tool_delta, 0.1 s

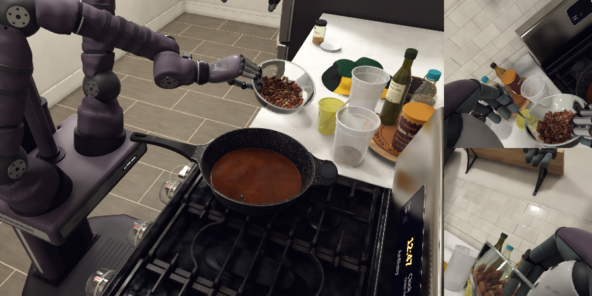R 90 559 939, 69 69 22, 71 -71 -2, 0, tips 16 35 139, 21 52 141, 5 48 140, -12 49 136, -28 61 120. L 68 354 1013, 0 100 0, -91 0 41, 114, tips 15 24 137, 21 -109 141, 4 -109 141, -13 -110 136, -28 -111 118. Camera 760, 0 65 76, 100 0 0

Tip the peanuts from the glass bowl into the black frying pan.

R486505479505510519499t500527489i499482491m500494496r501496498l501499500 L500500500500500500500
